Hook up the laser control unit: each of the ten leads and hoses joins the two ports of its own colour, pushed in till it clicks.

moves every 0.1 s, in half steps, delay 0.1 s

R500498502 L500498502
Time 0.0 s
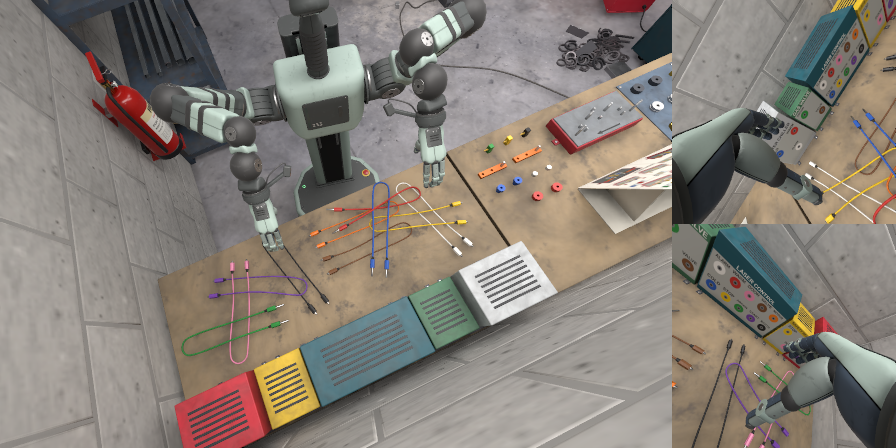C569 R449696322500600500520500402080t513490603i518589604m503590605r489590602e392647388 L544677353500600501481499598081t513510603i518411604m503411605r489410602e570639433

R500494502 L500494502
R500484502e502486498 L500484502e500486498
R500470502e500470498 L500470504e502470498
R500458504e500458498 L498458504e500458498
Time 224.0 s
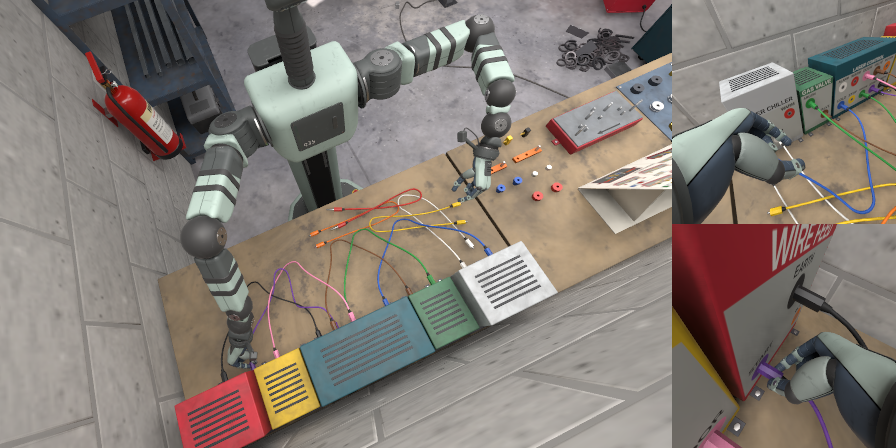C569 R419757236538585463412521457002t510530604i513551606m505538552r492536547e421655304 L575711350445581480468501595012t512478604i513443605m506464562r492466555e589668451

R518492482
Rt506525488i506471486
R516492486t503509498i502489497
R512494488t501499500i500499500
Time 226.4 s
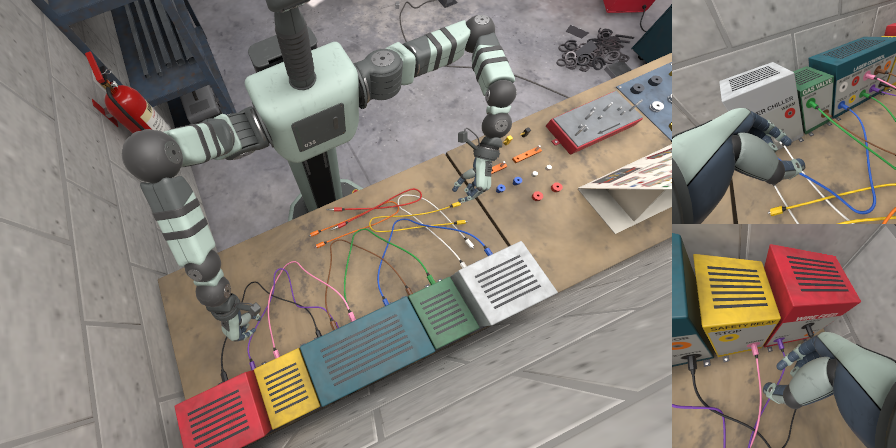C569 R436709264533592523466534412012t512522604i512557605m506536562r492534555e418610331 L575712350444581480467500595012t512478604i513443605m506464562r492466555e589668452

R549446529511432522500
R549452527509430522500
R545460525505430524500
R537468521501434524500
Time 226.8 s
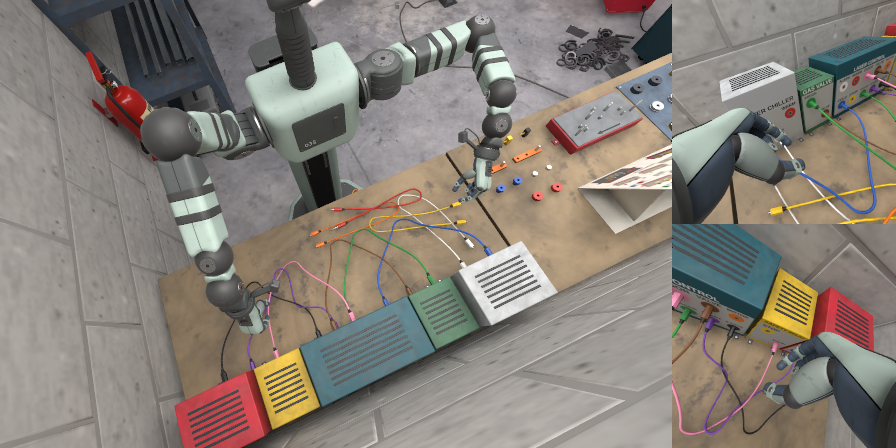C569 R446698271500592539508539408012t512522604i512557605m506536562r492534555e430606336 L575712350444581480467500595012t512478604i513443605m506464562r492466555e589668452

R528476515499440522500
R518484510498448518500
R510492508498462512500
R502496506498476508500
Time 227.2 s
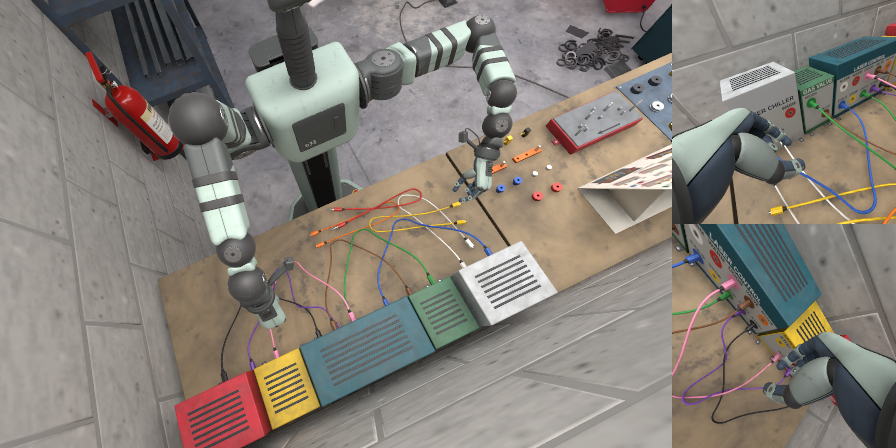C569 R452694274470590531539542418012t512522604i512557605m506536562r492534555e439605340 L575712350444581480467500595012t512478604i513443605m506464562r492466555e589668452

R498498502500490504500
hold
R496500500500500500500
hold
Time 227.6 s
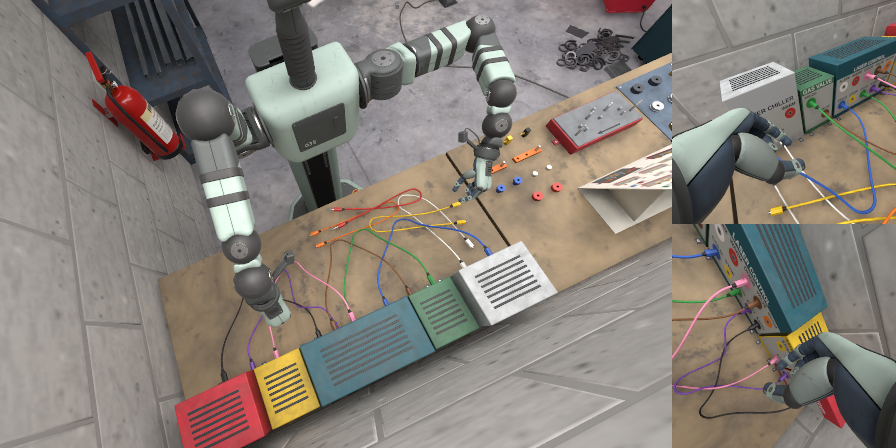C569 R452693274465589529544543421012t512522604i512557605m506536562r492534555e440605341 L575712350444581480467500595012t512478604i513443605m506464562r492466555e589668452

hold
B498505500
B495513500
B491523501
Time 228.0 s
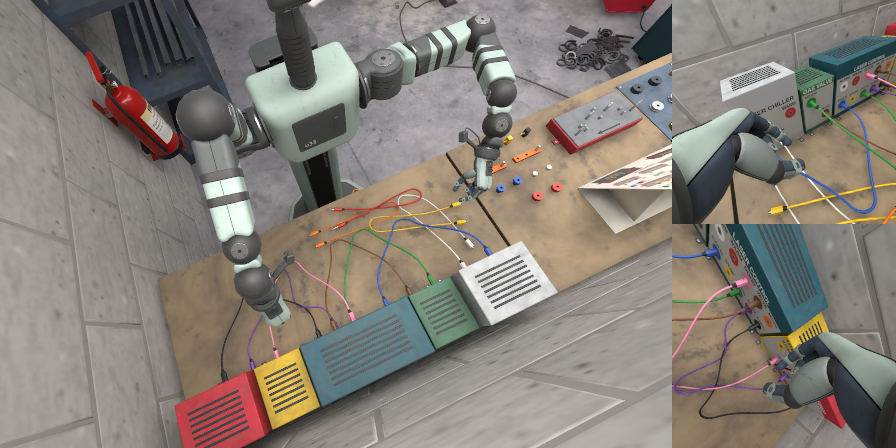C569 R452694275465589529544543421012t512522604i512557605m506536562r492534555e442605342 L576712351445581481467500595012t512478604i513443605m506464562r492466555e591668454

B487532501
R508494510 B484540501
B482547501
B480551501
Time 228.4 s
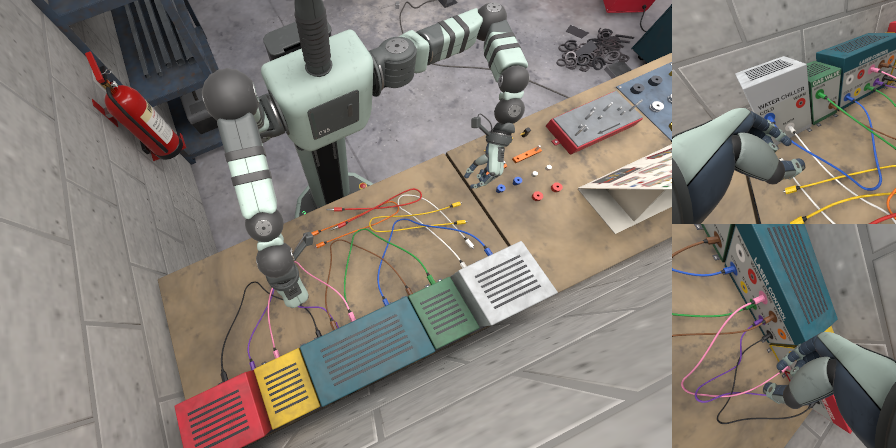C569 R466693288465589529544543421012t512522604i512557605m506536562r492534555e455605355 L589711365445581480467501594012t512478604i513443605m506464562r492466555e603668467

B478555501
B477558501
B477559502
B478558502
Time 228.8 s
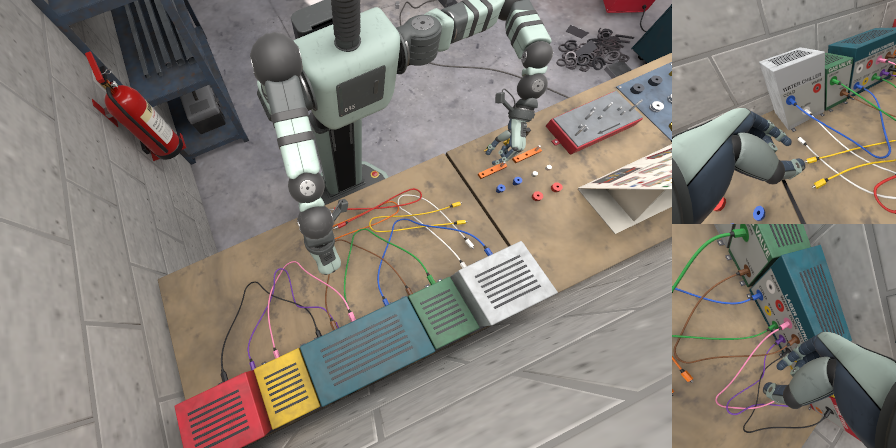C569 R486693307465589529544543421012t512522604i512557605m506536562r492534555e474605374 L609712385445581480467501594012t512478604i513443605m506464562r492466555e622668486

B478556501
B479553501
B481548501
B484541501
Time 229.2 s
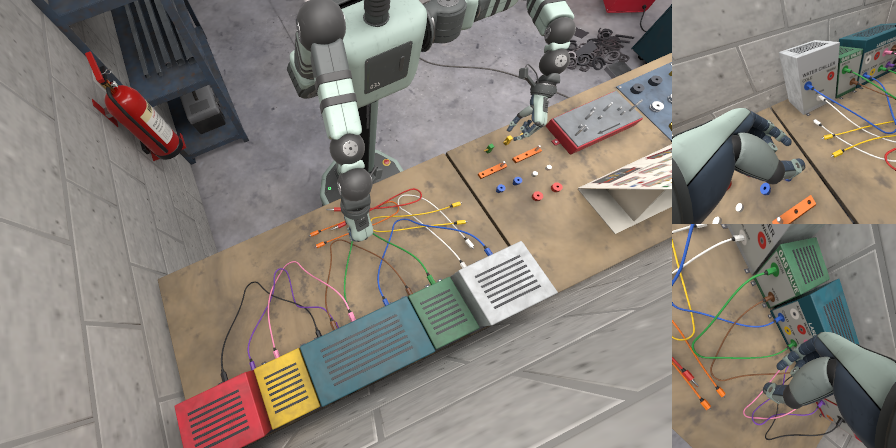C569 R504693326464589528545543421012t512522604i512557605m506536562r492534555e491605392 L627712403445581480466501594012t512478604i513443605m506464562r492466555e639668504

B487534501
B490525501
B494516500
B497507500
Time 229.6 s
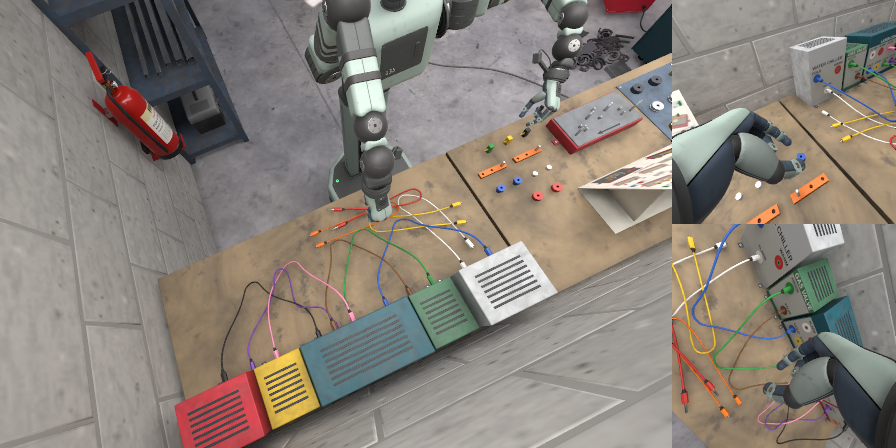C569 R513693335464589528545543422012t512522604i512557605m506536562r492534555e500605400 L636712412445581480466501594012t512478604i513443605m506464562r492466555e648668513

hold
hold
hold
hold
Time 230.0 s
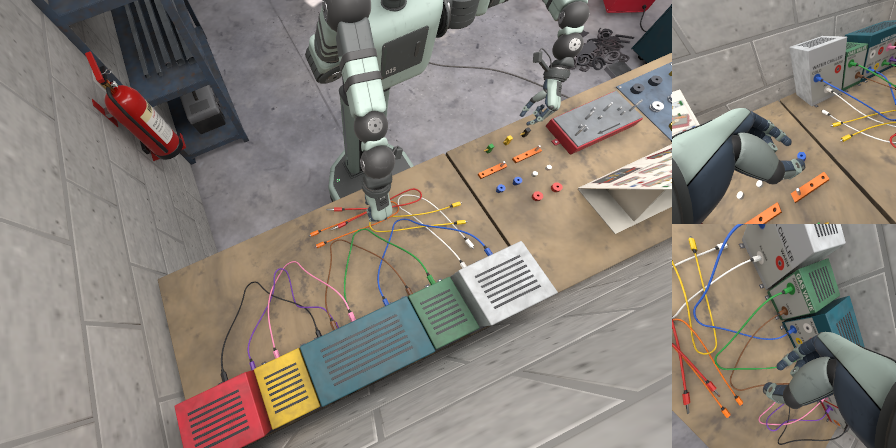C569 R512694334465589529545543422012t512522604i512557605m506536562r492534555e500605401 L635712412445581480466500594012t512478604i513443605m506464562r492466555e648668514

hold
hold
hold
hold
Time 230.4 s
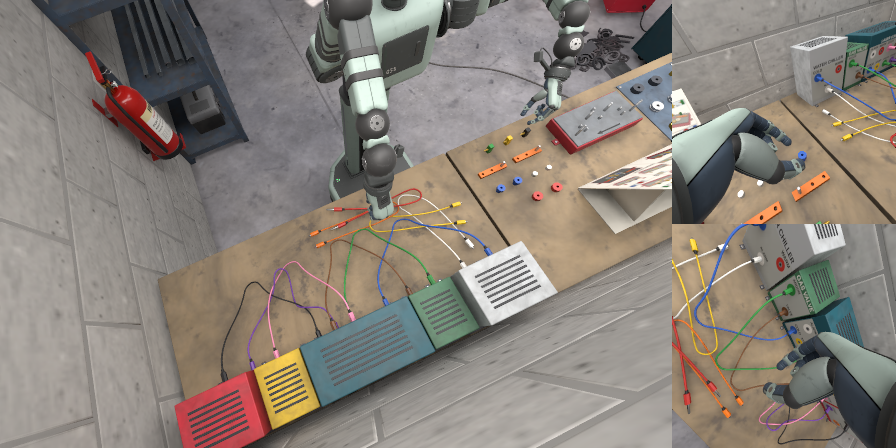C569 R513693335464589528545543422012t512522604i512557605m506536562r492534555e500605401 L636712413445581480466501594012t512478604i513443605m506464562r492466555e648668514

R508504502 L496498500
R524510509
R546520513
R566528516500502498500
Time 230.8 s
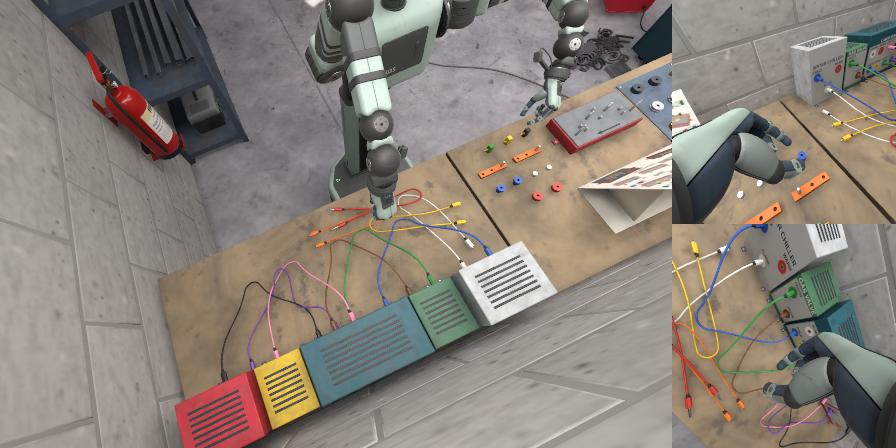C569 R518696336464589528545543422012t512522604i512557605m506536562r492534555e503606401 L635712413445581480466501594012t512478604i513443605m506464562r492466555e648668514

R582538518500504494500
R589546522500508488500
R591550522501512478500
R589552522501518470500
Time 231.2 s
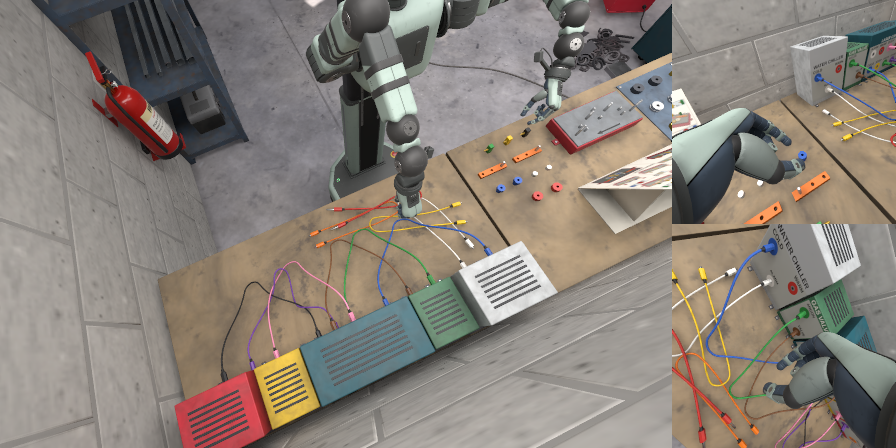C569 R538706340474592531544540419012t512522604i512557605m506536562r492534555e509610397 L636712413445581480466500594012t512478604i513443605m506464562r492466555e648668514

R586554520501520466500
R584560520499522464500
R581564522497522464500
R577568522495522464500
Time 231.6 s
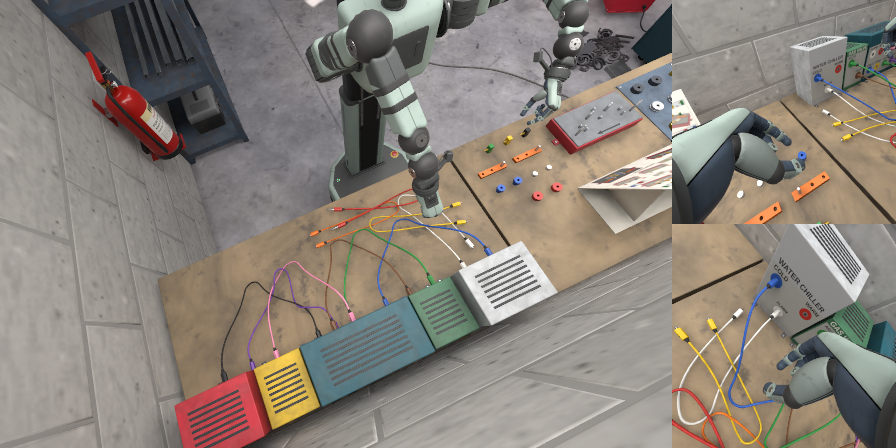C569 R558719345503595532539528413012t512522604i512557605m506536562r492534555e511617390 L635712412445581480466500594012t512478604i513443605m506464562r492466555e648668514

R574574520493522464500
R568578520491522464500
R558578517487522466500
R550580515487522470500
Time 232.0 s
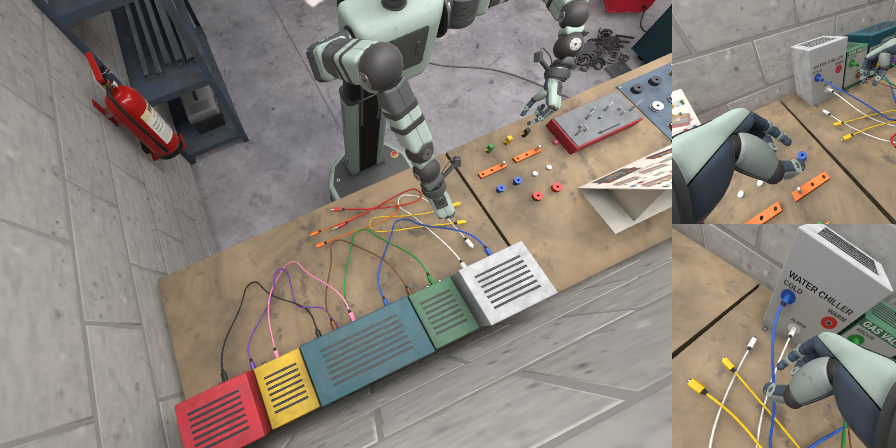C569 R575736349532592524530514406012t512522604i512557605m506536562r492534555e518630383 L636712412445581480466500594012t512478604i513443605m506464562r492466555e648668514

R542580513487520472500
R534576511487516474500
R522570509489514480500
R514564508490512486500
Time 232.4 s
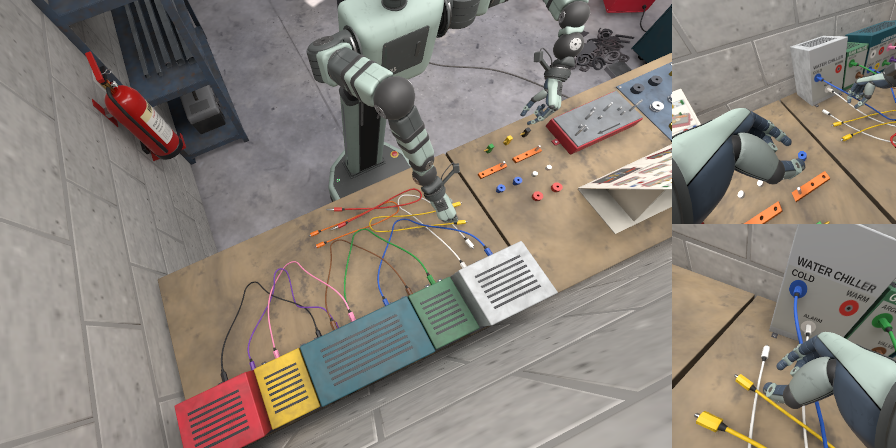C569 R583753351551585511519501402012t512522604i512557605m506536562r492534555e525649379 L636712413445581480466500594012t512478604i513443605m506464562r492466555e648668514

R508552504492508490500
R504542504494504492500
R500530502496502496500
R498518500498502498500
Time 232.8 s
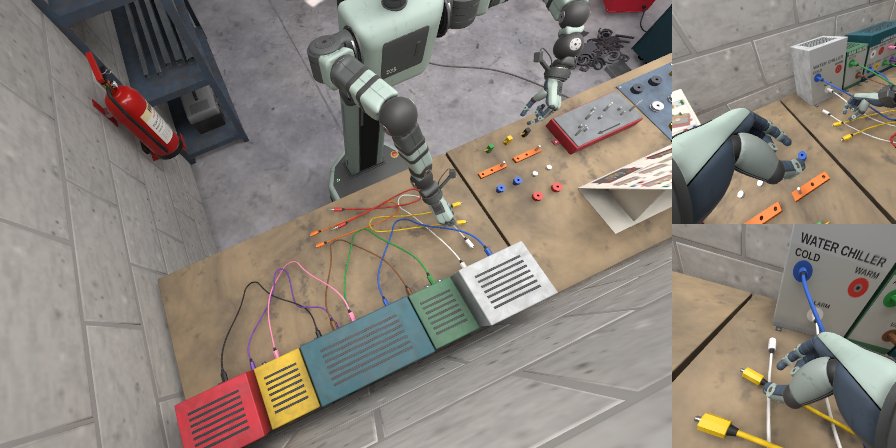C569 R585762351556582505515496401012t512522604i512557605m506536562r492534555e528660378 L635712413445581480466500594012t512478604i513443605m506464562r492466555e648668514

R498508500
hold
hold
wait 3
R496496500
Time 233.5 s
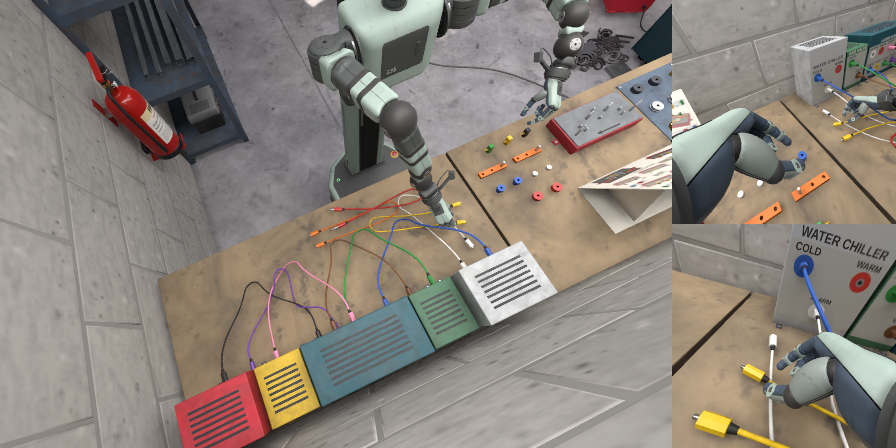C569 R586764351557582505514496401012t512522604i512557605m506536562r492534555e528661378 L635712413445581480466500594012t512478604i513443605m506464562r492466555e648668514

hold
hold
hold
R502504500
R510510498
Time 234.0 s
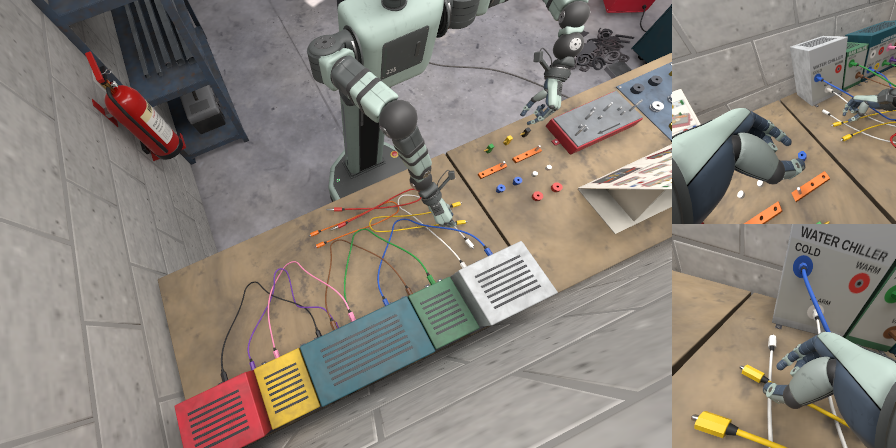C569 R586764351557582505514496401012t512522604i512557605m506536562r492534555e528661378 L635712413445581480466500594012t512478604i513443605m506464562r492466555e648668514

R518516498500498500500
R522520497498496500500
R518524498
R512522500
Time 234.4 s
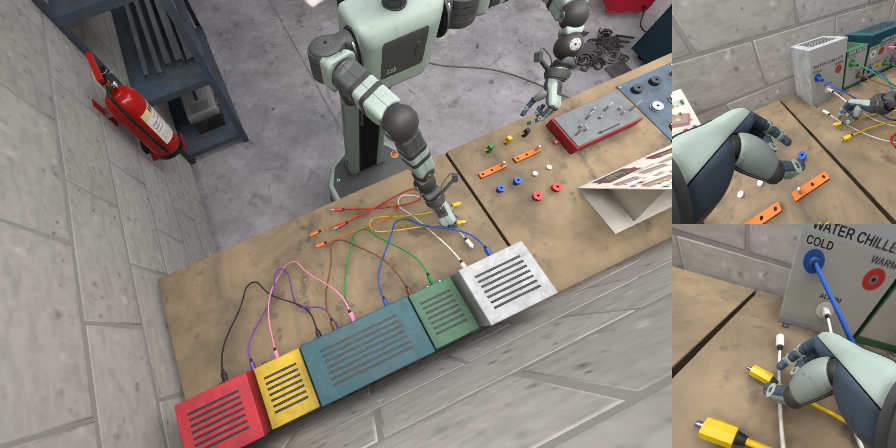C569 R590768350557582505516495401012t512522604i512557605m506536562r492534555e530667379 L636712412445581480466500594012t512478604i513443605m506464562r492466555e648668514

R504516500e494526496
R500510502t500501500i500499500e488520492
R498506500t500504500i500496500
R498506502
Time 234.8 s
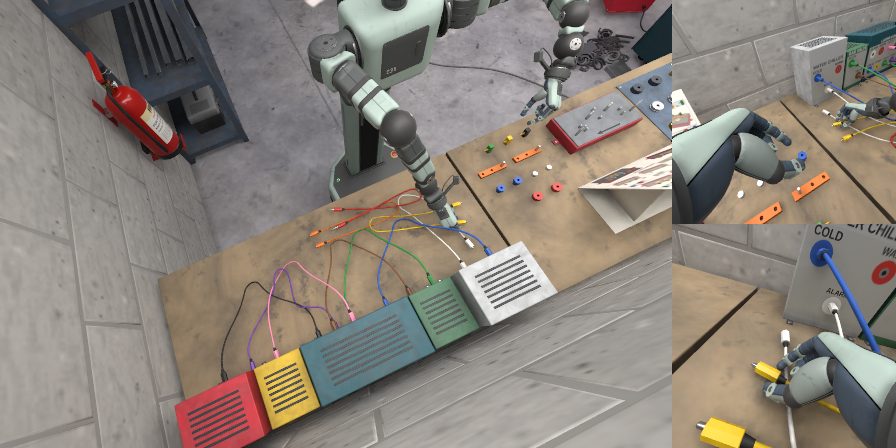C569 R591771350557582505516495401010t513523604i513556605m506536562r492534555e529670378 L635711413445581480466501594012t512478604i513443605m506464562r492466555e648668514

R500508502i500495500
Rt499503500i501495500
R500500500t498503500i500495500
R498490500t498499500i500499499
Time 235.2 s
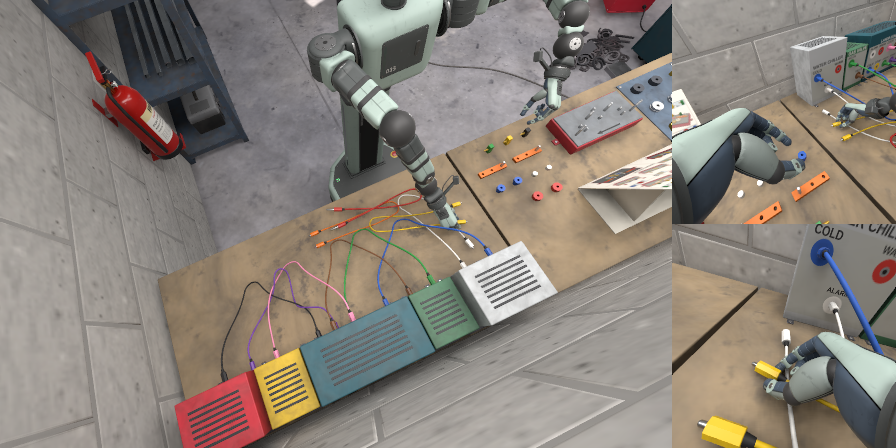C569 R591771350557582505516495401006t514525604i513551606m506536562r492534555e529671378 L635712413445581480466501594012t512478604i513443605m506464562r492466555e648668514

R498472500500500500500t500509497i502490496m500500499r500500499
R498458502t502519493i504481492m500500497r500500497
R496462502t502516495i502486495
R496474502t501511497i499490497m500500497
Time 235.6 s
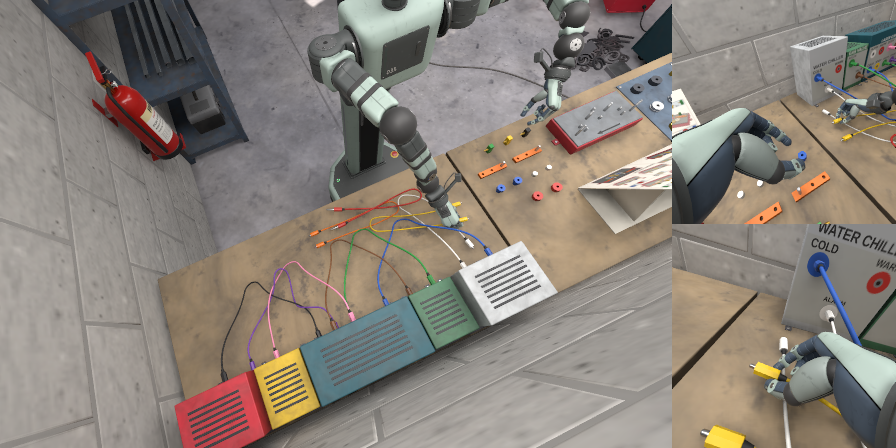C569 R591764350557582505516495401003t512527604i519549605m506536560r492534553e528664377 L635712413445581480466500594012t512478604i513443605m506464562r492466555e648668514

R498488502t503511497i496490496m500500497r500500498
Rt504511497i500490496r500500498
Rm500500497r500500498
hold
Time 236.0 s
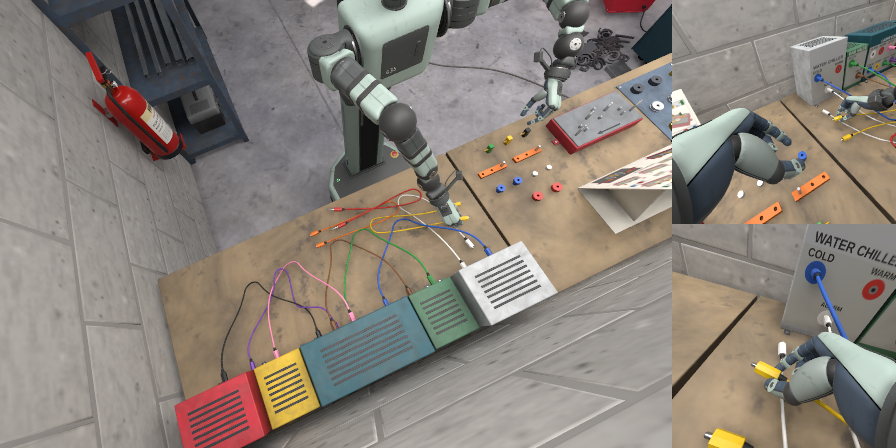C569 R591763350557582505516495401004t514527604i513550605m506536557r492534551e528663377 L636712412445581480466500594012t512478604i513443605m506464562r492466555e648668514

Rm500500497r500500498
R496496504
R492494512
R485490524502500498500m500501498r500501498
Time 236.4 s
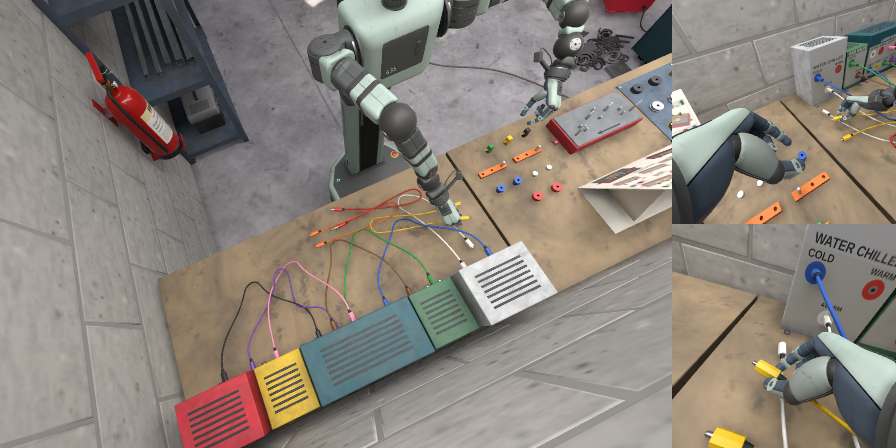C569 R591763351557582505516495401004t515527604i513550605m506536554r492534549e528662377 L635712413445581480466500594012t512478604i513443605m506464562r492466555e648668514

R477486545506498496500
R468482565512498494500
R458482583518498490500
R450482591522496489500r500501499
